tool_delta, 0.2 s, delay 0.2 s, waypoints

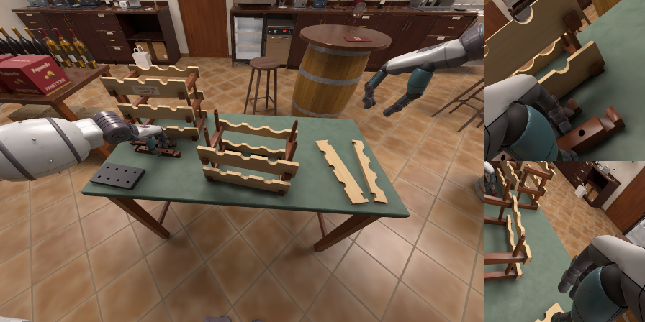R 398 258 425, 0 100 0, -58 0 82, 31, tips 21 32 153, 29 83 154, 5 84 155. L -387 560 545, -1 100 2, -18 2 -98, 24, tips 22 -33 153, 30 -80 155, 6 -76 153. Base. Head 5 50. Camera 593, 0 77 64, 100 0 0

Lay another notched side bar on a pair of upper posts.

R499501501500500500501t500500500i500500500m500500500 L500501508497501500499t500500500i500508500m500495501 B500500500 E496497
